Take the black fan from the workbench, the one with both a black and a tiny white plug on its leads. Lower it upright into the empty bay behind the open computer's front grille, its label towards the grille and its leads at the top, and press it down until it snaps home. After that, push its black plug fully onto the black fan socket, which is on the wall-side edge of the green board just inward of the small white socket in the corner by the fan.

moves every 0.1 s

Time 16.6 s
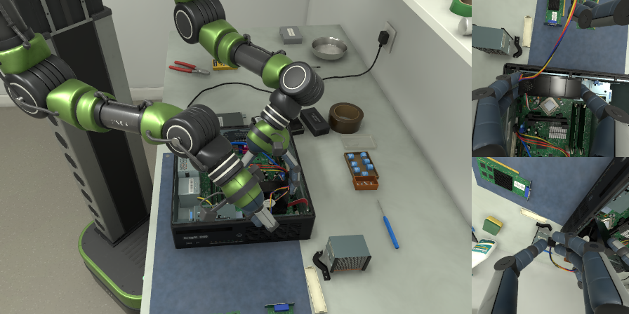C544 R519645353542591505448519583009t500487645i512511646m488513646e408600402 L522653381504591458400500491082t500549645i512450647m488450647e481597472

hold
hold
hold
hold
R499500500 L498499500
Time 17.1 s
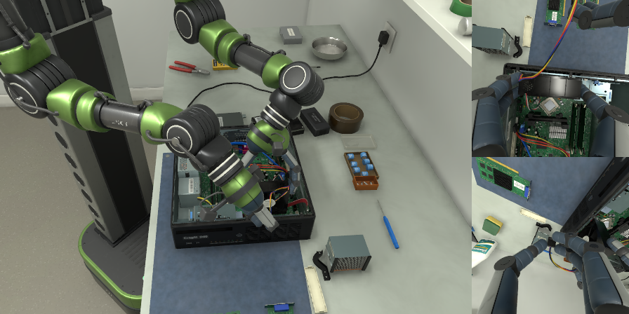C544 R518645353542591505448519583009t500487645i512511646m488513646e408600402 L522653382504591458400500491082t500549645i512450647m488450647e481597472

hold
hold
R499499500
hold
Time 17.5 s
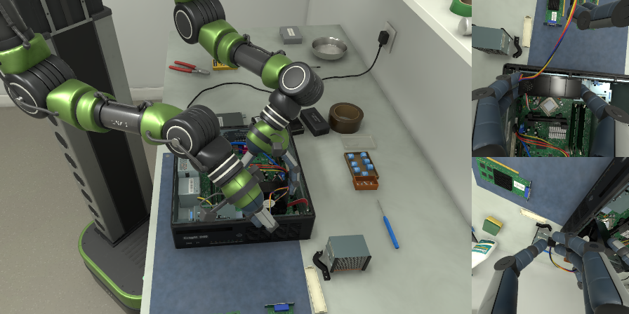C544 R518645353542591505448519583009t500487645i512511646m488513646e408600402 L522653381504591458400500491082t500549645i512450647m488450647e481597472

hold
R499512501 L499511501
R499524501 L500523500
R499530501 L500530501
